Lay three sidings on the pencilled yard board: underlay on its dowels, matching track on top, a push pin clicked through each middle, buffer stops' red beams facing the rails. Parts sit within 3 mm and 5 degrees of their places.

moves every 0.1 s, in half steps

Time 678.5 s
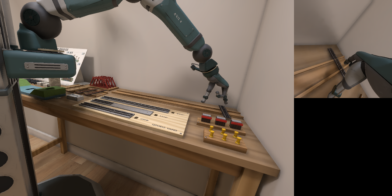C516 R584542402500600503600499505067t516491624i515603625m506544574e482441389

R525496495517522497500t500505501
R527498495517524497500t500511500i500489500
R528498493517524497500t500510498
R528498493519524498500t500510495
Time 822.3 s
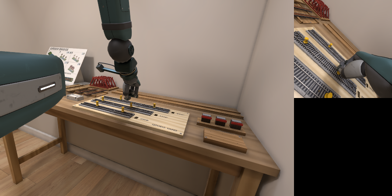C516 R485547386500600500536500593000t535565602i520542563m506540564e466415323

R468522489500494500500
R485524495
R494522500
R499516501
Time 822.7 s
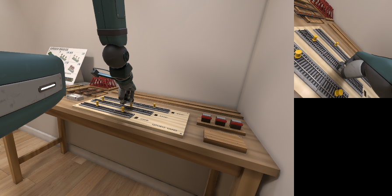C516 R482552385500600500534500594000t535565602i520542563m506540564e465417326

R500518500
R500522500
R500530497
R499536496
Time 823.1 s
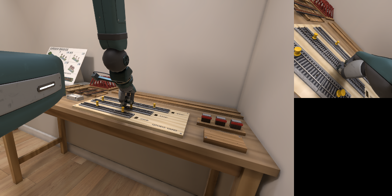C516 R483554386501600502534498594000t535565602i520542563m506539562e466419328

R497528497
hold
R494514497
R493502495m500502502
